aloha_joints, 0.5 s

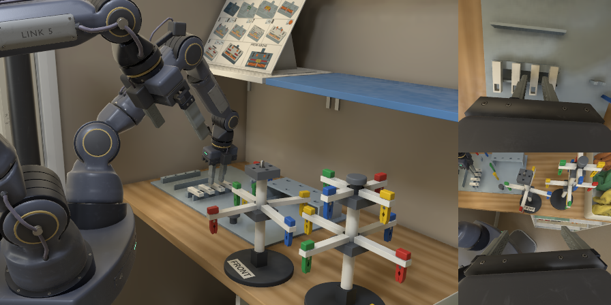R joints -26 -22 2 114 -5 66 -22, 308 -134 405, 38 41 -83, 73 -68 0, 110. L joints 17 39 -42 90 -1 41 81, 350 572 61, -13 16 -98, 80 61 0, 30. Torso joints 584. Base. Camera 405 -973 597, -1 96 -28, 100 1 2
[0.295, 0.673, -0.727, 1.572, -0.010, 0.721, 1.417, 0.28, -0.454, -0.390, 0.028, 1.986, -0.088, 1.157, -0.385, 1.00, 0.584, 0.000, 0.000, 0.000]

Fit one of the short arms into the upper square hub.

[0.324, 0.718, -0.708, 1.570, 0.008, 0.678, 1.411, 0.09, -0.454, -0.391, 0.029, 1.986, -0.088, 1.157, -0.385, 1.00, 0.584, 0.000, 0.000, 0.000]
